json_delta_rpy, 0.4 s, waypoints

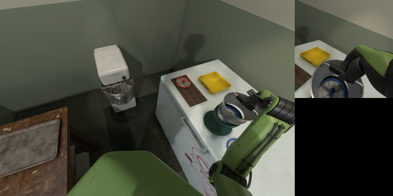R 632 -169 280, 27 19 -94, 92 -34 20, 11, tips 15 32 125, 21 59 126, 4 57 125, -12 53 121. Base. Camera 108 43 735, 45 34 -83, 60 -80 0

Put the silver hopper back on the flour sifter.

{"arm": {"position": {"x": -0.6, "y": 1.1, "z": -4.2}, "rotation": {"roll": 0.4, "pitch": 0.3, "yaw": 0.0}, "grip": 0.00, "thumb": {"thumb_x": 0.5, "thumb_y": 22.0, "thumb_z": -7.9}, "index": {"index_x": -0.2, "index_y": -12.2, "index_z": -4.5}, "middle": {"middle_x": 0.2, "middle_y": -3.2, "middle_z": -1.2}, "ring": {"ring_x": 0.6, "ring_y": -3.9, "ring_z": -1.8}}, "base": {"forward": 0.3, "left": 0.0, "turn_left": 0.0}}
